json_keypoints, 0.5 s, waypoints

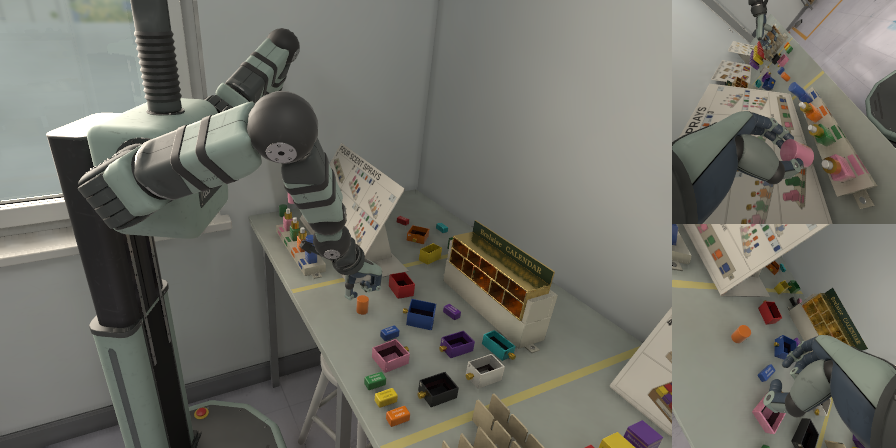R 447 -25 128, -1 -1 -100, 70 72 -1, 12, tips 14 22 91, 14 57 91, 6 37 63, -8 34 56. L 204 443 160, 1 -1 -100, -72 70 -2, 22, tips 12 -22 104, 20 -58 105, 5 -57 105, -9 -36 46. Base. Camera 465 -818 708, -9 88 -46, 99 11 2
{"right": {"points": [447.5, -24.4, 248.1, 435.6, -36.7, 128.2, 457.9, -13.7, 127.9], "thumb": [14.3, 22.0, 90.8], "index": [14.5, 56.5, 91.4], "middle": [5.6, 36.8, 62.7], "ring": [-8.2, 34.0, 55.5]}, "left": {"points": [202.7, 444.3, 279.8, 189.0, 457.4, 159.4, 219.4, 427.8, 160.2], "thumb": [12.3, -22.3, 103.8], "index": [20.0, -57.6, 104.9], "middle": [4.7, -57.2, 104.7], "ring": [-8.6, -36.1, 46.4]}, "base": [0.0, 0.0, 0.000]}

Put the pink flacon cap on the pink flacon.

{"right": {"points": [447.8, -24.6, 248.0, 435.9, -36.8, 128.1, 458.1, -13.8, 127.8], "thumb": [14.4, 21.3, 91.1], "index": [14.3, 57.0, 91.5], "middle": [5.6, 36.8, 62.8], "ring": [-8.2, 33.9, 54.9]}, "left": {"points": [186.8, 447.0, 277.0, 176.9, 455.9, 157.0, 196.5, 436.6, 157.1], "thumb": [13.9, -37.2, 99.3], "index": [18.7, -50.1, 103.4], "middle": [4.7, -50.5, 102.2], "ring": [-8.6, -35.9, 46.7]}}
